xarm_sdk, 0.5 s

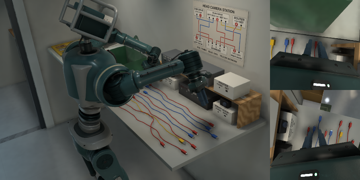R 498 -258 154, 9 -43 -90, -90 -42 11, 21. L 526 334 102, 2 55 -83, 100 -8 -3, 21. Base. Camera -390 -1240 933, 40 79 -46, 86 -49 -9
right.set_servo_cartesian([498.2, -258.2, 153.9, 172.8, -25.5, -61.9])
right.set_gripper_position(160)
left.set_servo_cartesian([526.1, 333.6, 101.6, -178.0, -33.6, 84.3])
left.set_gripper_position(160)
base.move(0.0, 0.0, 0.0)

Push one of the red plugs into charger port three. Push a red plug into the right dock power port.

right.set_servo_cartesian([537.2, -266.8, 62.7, 178.2, -34.0, -85.9])
left.set_servo_cartesian([543.8, 334.7, 55.5, -180.0, -34.8, 89.3])
base.move(-0.1, -0.2, 0.0)
